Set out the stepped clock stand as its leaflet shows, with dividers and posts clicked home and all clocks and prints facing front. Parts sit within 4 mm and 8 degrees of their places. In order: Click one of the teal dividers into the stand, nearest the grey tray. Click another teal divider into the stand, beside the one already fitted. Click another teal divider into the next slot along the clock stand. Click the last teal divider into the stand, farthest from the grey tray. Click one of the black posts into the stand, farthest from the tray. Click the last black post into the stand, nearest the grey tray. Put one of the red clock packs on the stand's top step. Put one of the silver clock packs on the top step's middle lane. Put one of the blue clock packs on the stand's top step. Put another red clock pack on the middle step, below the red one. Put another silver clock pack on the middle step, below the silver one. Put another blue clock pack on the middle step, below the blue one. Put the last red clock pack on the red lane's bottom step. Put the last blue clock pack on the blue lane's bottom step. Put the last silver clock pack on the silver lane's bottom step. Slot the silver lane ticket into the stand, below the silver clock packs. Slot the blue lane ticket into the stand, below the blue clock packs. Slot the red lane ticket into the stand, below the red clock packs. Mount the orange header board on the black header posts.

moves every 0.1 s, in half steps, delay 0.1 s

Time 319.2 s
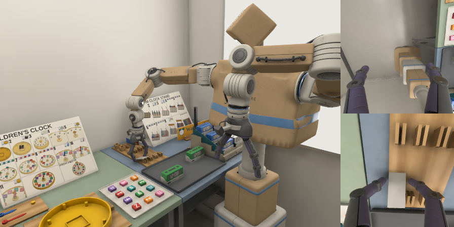C517 R451655561500600500570500571047t500468646i500532647e477551595 L546593420500600500438500579126t500575646i500426647e594515398

Rt500506500i500494500
Rt500505500i500494500
Rt500506500i500494500
Rt500503499i500496499
Rt500506498i500491497
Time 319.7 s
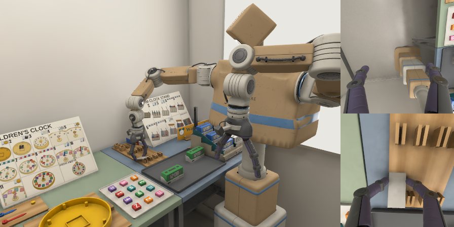C517 R451655561500600500570500571037t500474647i500527648e477551595 L546593420501600500438500579126t500575646i500426647e594515398

Rt500507497i500489496
Rt500508498i500488497
hold
hold
R504490499
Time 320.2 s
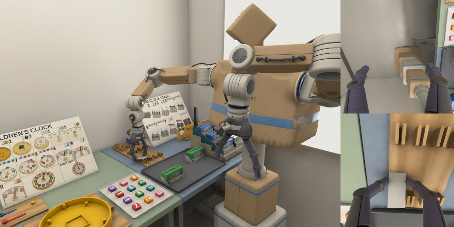C517 R451655561500600500570500571035t500474646i500526647e477551595 L546593420501600500438500579126t500575646i500426647e594515398

R504482499
R504480499502500502500
R506482497507500505500
R509484493514502514500
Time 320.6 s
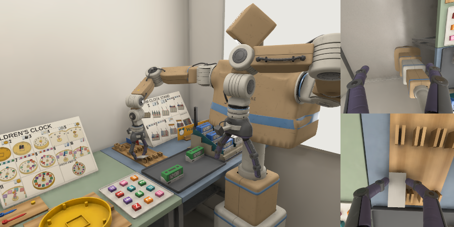C517 R452653561500600501570500571035t500474646i500526647e477550596 L546593420501600500438500579126t500575646i500426647e594515398

R511486490523502523500
R513486488528502527500
R513488488528502527500
R511492490521502519500
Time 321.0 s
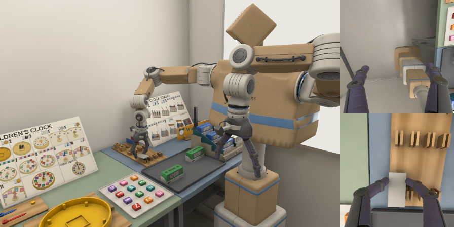C517 R453650559483597518572500570035t500474646i500526647e474550586 L546593420501600500438500579126t500575646i500426647e594515398

R511494492516500514500
R511500492509500509500
R511504492
R507502495
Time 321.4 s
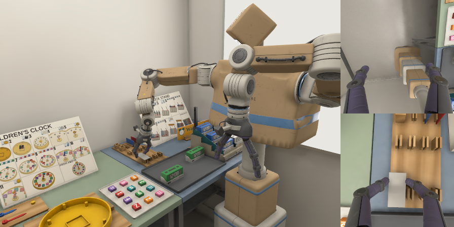C517 R455650557474593527572500570035t500474646i500526647e472551579 L546593420501600500438500579126t500575646i500426647e594515398

hold
hold
hold
R504500499498500498500
R504502497495500495500
